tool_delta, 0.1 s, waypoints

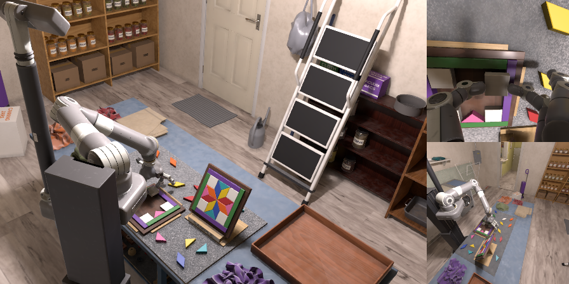R -219 1373 1543, 5 100 4, 72 -7 69, 41, tips 0 -35 158, 30 106 170, 0 29 160, -30 106 170. Base. Camera 1435, 3 57 82, 100 -6 0

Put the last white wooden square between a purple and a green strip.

R503495504501500500485t500502499i500500500m500497499r500500500 B500500500
